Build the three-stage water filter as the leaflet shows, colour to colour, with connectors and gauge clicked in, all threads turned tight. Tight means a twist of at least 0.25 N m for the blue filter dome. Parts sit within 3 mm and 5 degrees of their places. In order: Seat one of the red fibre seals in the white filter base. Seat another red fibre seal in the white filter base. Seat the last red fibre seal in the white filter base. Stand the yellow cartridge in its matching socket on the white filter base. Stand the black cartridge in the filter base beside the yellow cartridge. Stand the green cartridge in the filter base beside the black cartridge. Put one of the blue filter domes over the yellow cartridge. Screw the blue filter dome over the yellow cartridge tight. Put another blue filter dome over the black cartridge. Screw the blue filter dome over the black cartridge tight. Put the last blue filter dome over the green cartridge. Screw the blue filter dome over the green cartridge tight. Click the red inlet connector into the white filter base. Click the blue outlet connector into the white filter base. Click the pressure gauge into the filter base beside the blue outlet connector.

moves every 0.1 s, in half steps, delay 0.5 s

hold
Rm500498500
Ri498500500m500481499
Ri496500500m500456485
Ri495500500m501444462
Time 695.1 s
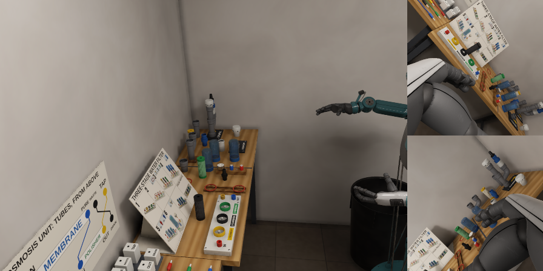C525 R646677663422505437438514577096t515488623i521606624m504606625e765682649 L637686514484497599593466514096t515512623i521394624m504394625e739692474

Ri496500500m502456456
Rm502480467
hold
Rm501498493
Rm500500495
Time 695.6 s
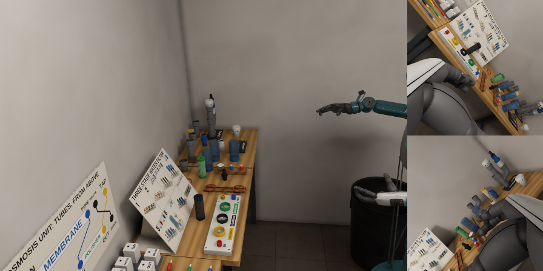C525 R646677663422505437438514577082t515488623i518606624m504564612e765682649 L637686514484497599593466514096t515512623i521394624m504394625e739692474

Rm500500496 B502500500
B507498502
B515496504
B522495505
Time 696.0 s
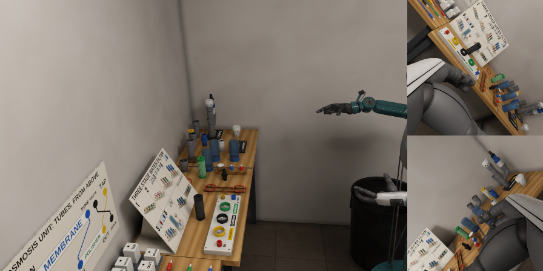C525 R646677663422505437438514577072t515488623i516605624m506544578e765682649 L637686514484497599593466514096t515512623i521394624m504394625e739692474

B529494506
B536492508
B542491510
B547490511
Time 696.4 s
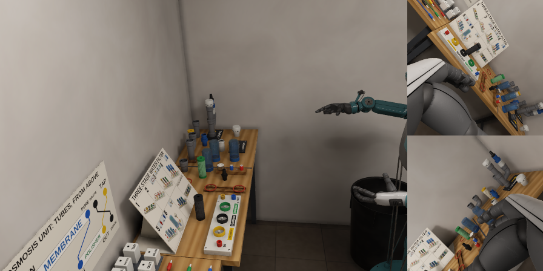C525 R643677663423505437438514577072t515488623i516605624m506544575e762682650 L634686514483497599593466515096t515512623i521394624m504394625e737692475

B552489512
B557488513
B561487514
B564486515
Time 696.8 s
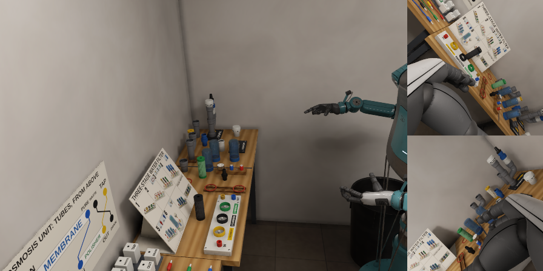C525 R625677666424505435436514576072t515488623i516605624m506544574e745682656 L620686516481497598592466517096t515512623i521394624m504394625e724692480

B566486515
B568486515
B569485516
B569485516
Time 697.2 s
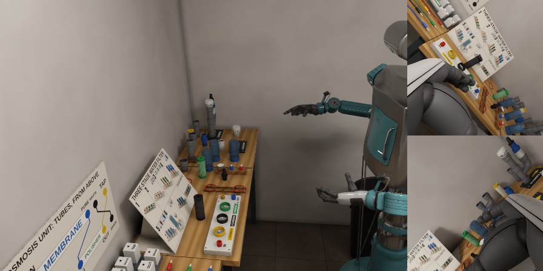C525 R600677668426505432434514573072t515488623i516605624m506544574e724682661 L601686519478497597592466520096t515512623i521394624m504394625e708692485

B568486516
B567486515
B564486515
B561487514
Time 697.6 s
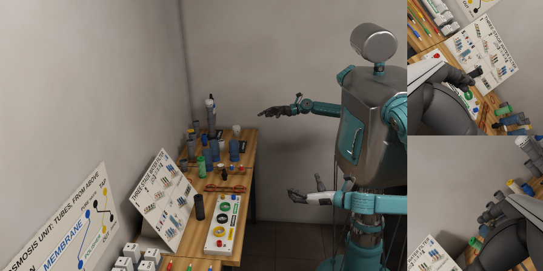C525 R561677670430505429430514570072t515488623i516605624m506544574e682682671 L570686521473497596591466525096t515512623i521394624m504394625e676692494

B558488513
B554489512
B548489512
B542490510
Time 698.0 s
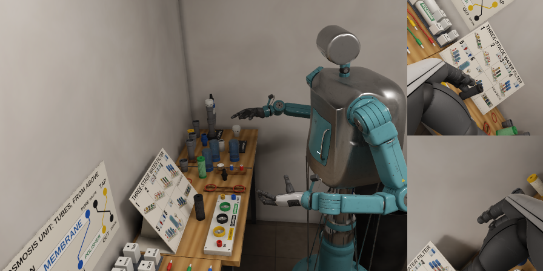C525 R527677671434505425426514566072t515488623i516605624m506544574e647682677 L542686522468497595589466529096t515512623i521394624m504394625e650692500

B537492508
B531494507
B524495506
B516496504
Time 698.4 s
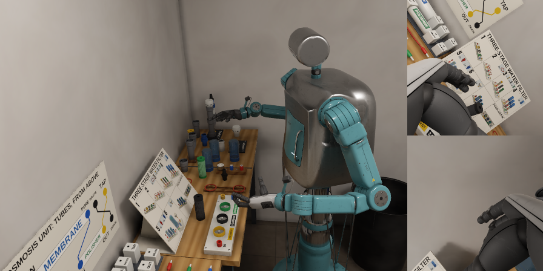C525 R499677670437505423424514563072t515488623i516605624m506544574e619682680 L520686522464497593588466533096t515512623i521394624m504394625e629692504

B509498502
hold
hold
hold
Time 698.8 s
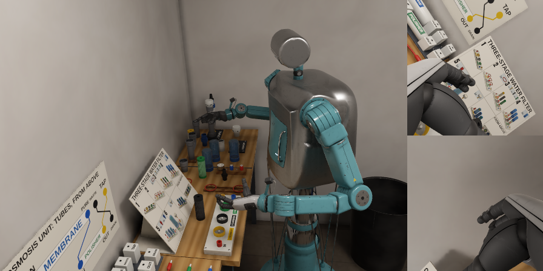C525 R482677668438505421422514562072t515488623i516605624m506544574e602682682 L507686521462497593587466535096t515512623i521394624m504394625e616692505

hold
hold
hold
hold
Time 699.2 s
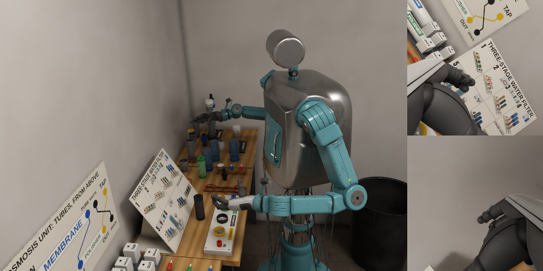C525 R480677668439505421422514561072t515488623i516605624m506544574e600682682 L505686521462497592587466535096t515512623i521394624m504394625e614692506

R509510490509486498500t500504501i500491501 L524504504
R517522478520472495500t500510501i500485501 L550508507
R525532468533456494500t500511501i500484497 L578512511
R532538459539444494500t500512500i500487490 L594516513e594452522
R536542454543438493500t500511496i500487483 L602518515e603434512
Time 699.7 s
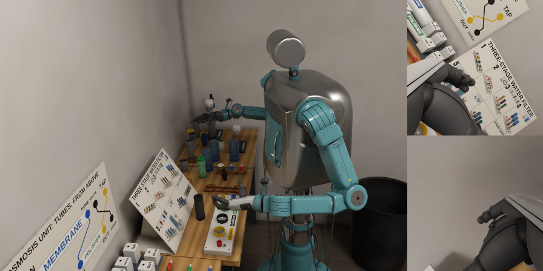C525 R480677668439505421422514561072t515488623i516605624m506544574e600682682 L505686521462497592587466535096t515512623i521394624m504394625e614692506

R535544447543438493500t500512489i501489486 L603518516e598424512
R536546446543438493500t501513483i501490492 L606516515e588420520
R535546447545438496500i501490498 L604516514e575426537
R538546446543438508500t500510491i501489500 L603518516e559434556
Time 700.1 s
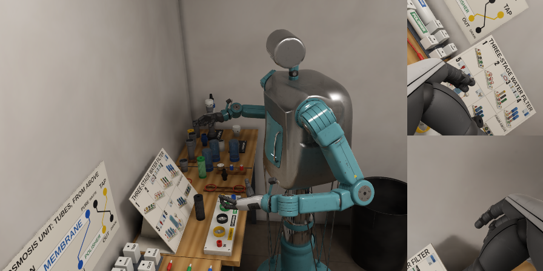C525 R484681664454517413413509548056t515496624i516591625m506544574e599679687 L515688522462497592587466535096t515512623i521394624m504394625e623689510

R538546444540438519500t500510497i500495500 L603518516
R541546443537438523500t501510499i501495500 L605518516
R543546443537438525500t501510500i500496500 L604518514e526446565
R540544445535440524500 L600518515e506468585
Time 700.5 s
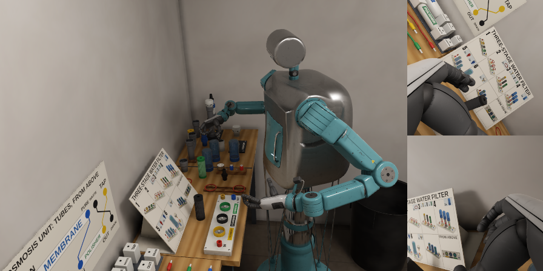C525 R494693652502550414400505501030t516514612i517574608m506544574e588671700 L540692526461497592587466535096t515512623i521394624m504394625e648670516

R537542448533444522500t500502500i500497499 L593518515e489488592
R530534460526456518500t501505497i502490495m500500498 L575514512e484498572
R522522473518472511500t500499500i500500499m500499500 L552510508e488500542
R511510484509486507500t500501499i500498500m500500499 L526506503e493502517
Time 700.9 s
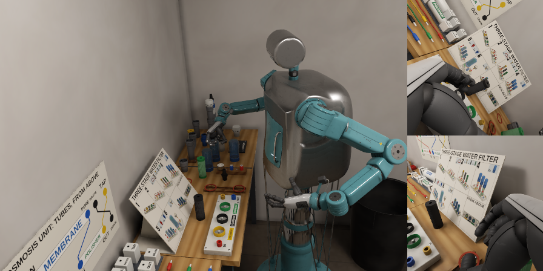C525 R504704641527575440410498457015t517524607i517566608m506544574e579668703 L562695529461497592587466536096t515512623i521394624m504394625e656657530

Rt500500501i499505502m500500501
hold
hold
R508512494503496505500
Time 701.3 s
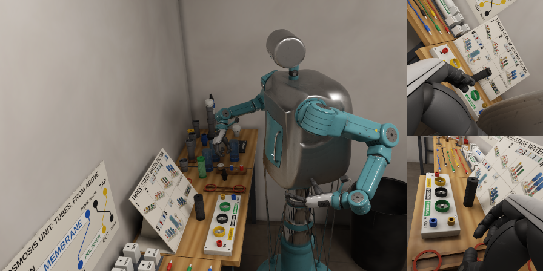C525 R511713632532589469432499427006t518531606i519559606m506544573e571668704 L580698532461497592587466536096t515512623i521394624m504394625e654654546

R516526486509490511500
R524540480514484518500
R529550477515480521500
R534556474516476523500
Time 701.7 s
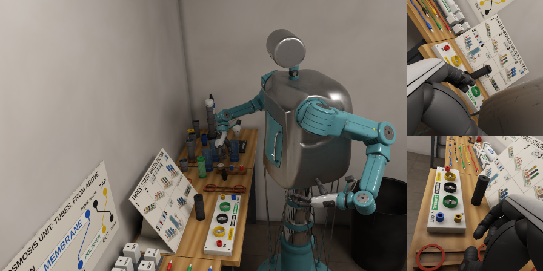C525 R512714631532591472434500424007t518531606i518563607m506543574e570668704 L582699532462497592587466535096t515512623i521394624m504394625e654655546

R534556474516476525500
R532554475515478527500
R531550477513480527500e531522477
R526540482509484519500e528520481
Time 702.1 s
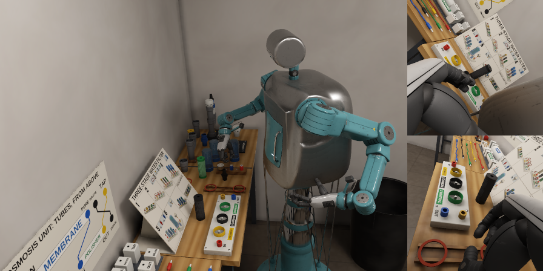C525 R516720629525595481441500419007t518531606i518563607m506543574e572671702 L582699532462497592587466535096t515512623i521394624m504394625e654655546

R518528488507488512500
R508516494504494507500
hold
hold
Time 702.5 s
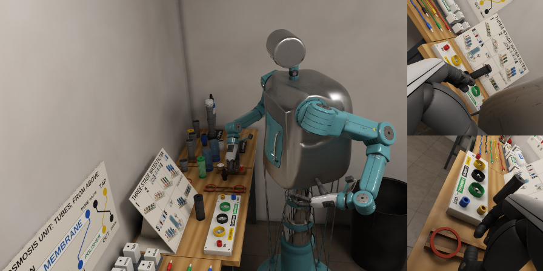C525 R522732624509600496456500410007t518531606i518563607m506543574e578675698 L582699532462497592587466535096t515512623i521394624m504394625e654655546

hold
R500518500
R500538500
R500550500
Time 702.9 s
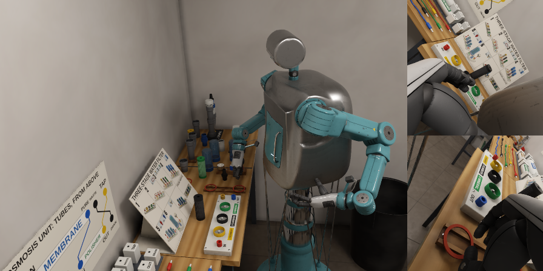C525 R525738622500600500462500407007t518531606i518563607m506543574e580677696 L582699532462497592587466535096t515512623i521394624m504394625e654655546

R500552500
R500544500
R500530500
R500516500
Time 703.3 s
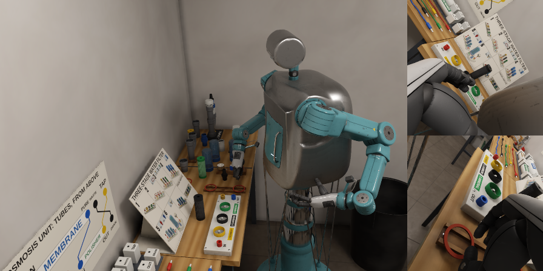C525 R525740622500600500462500407007t518531606i518563607m506543574e580678695 L582699532462497592587466535096t515512623i521394624m504394625e654655546

hold
hold
hold
Rt500505500i500496500
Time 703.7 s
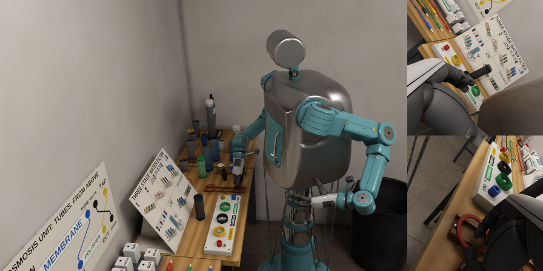C525 R525750622500600500462500407007t518531606i518563607m506543574e580680692 L582699532462497592587466535096t515512623i521394624m504394625e654655546

hold
Ri501496500
Ri501495500
hold
Rt500501500i500496500
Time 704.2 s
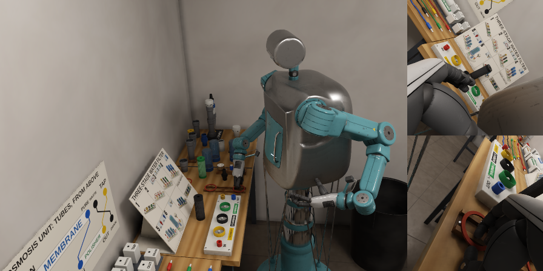C525 R525751622500600500462500407006t518532606i518563607m506543574e580681692 L582699532462497592587466535096t515512623i521394624m504394625e654655546

Rt500501500i500495500
Rt500502500
Rt500503500i500496500
Rt500499500i500499500
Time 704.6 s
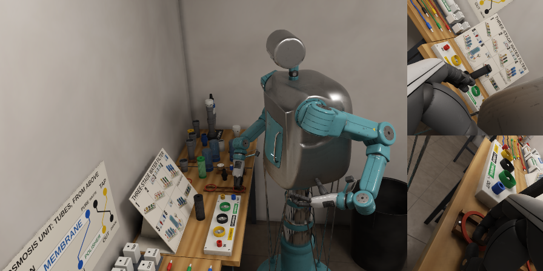C525 R525751622500600500462500407000t518536606i519557608m506543574e580681692 L582699532462497592587466535096t515512623i521394624m504394625e654655546

Rt500502498i500498498m500500499
Rt501503497i501497497m500500497
Ri501497498
Ri501496498m500500497
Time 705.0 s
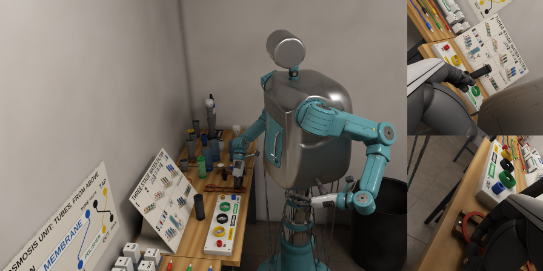C525 R525751622500600500462500407000t518537607i519554608m506543574e580681692 L582699532462497592587466535096t515512623i521394624m504394625e654655546

Rm500500497
Rm500500497
Rt500504498m500500497
R500496500
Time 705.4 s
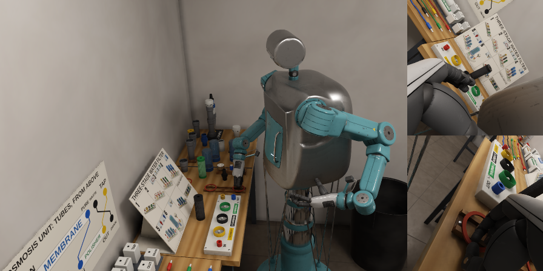C525 R525751622500600500462500407000t518537606i519553608m506544572e580681692 L582699532462497592587466535096t515512623i521394624m504394625e654655546

R500490500m500500497
R500486500
R500482500
R499474498m500501498
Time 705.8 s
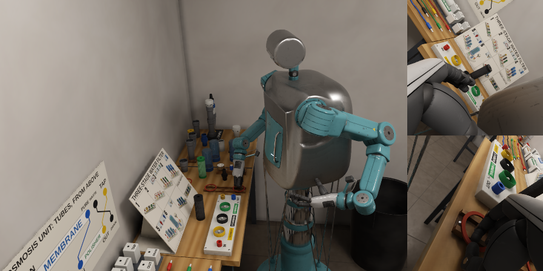C525 R525751622500600500462500407000t518537606i519553608m506544568e580681692 L582699532462497592587466535096t515512623i521394624m504394625e654655546

R498462493
R491458479
R485464456498504499500
R477470432498508499500e492548438
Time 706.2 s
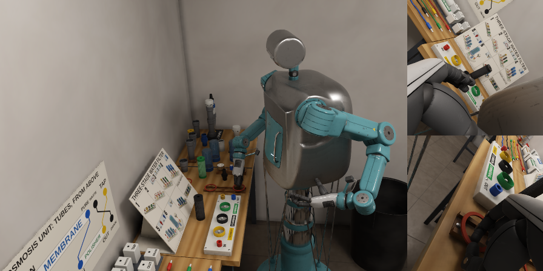C525 R525748622500600500462500407000t518537606i519553608m507544566e580680693 L582699532462497592587466535096t515512623i521394624m504394625e654655546

R473474410500512500500 L500500500
R467478400500512500500
R466482395500512500500
R466488395500512500500
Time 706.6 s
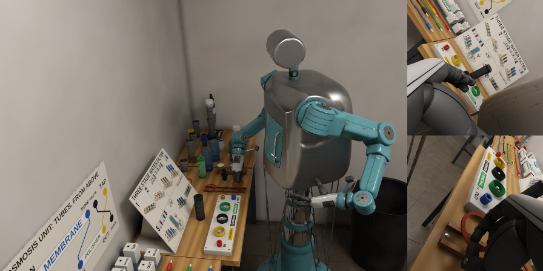C525 R523741617500600500461500408000t518537606i519553608m507545564e579682691 L582699533462497592587466535096t515512623i521394624m504394625e654655546

R466492395500512500500
R466496395500512500500e461520402
R467498393499514502500e443508420
R467500393499514502500e426500436
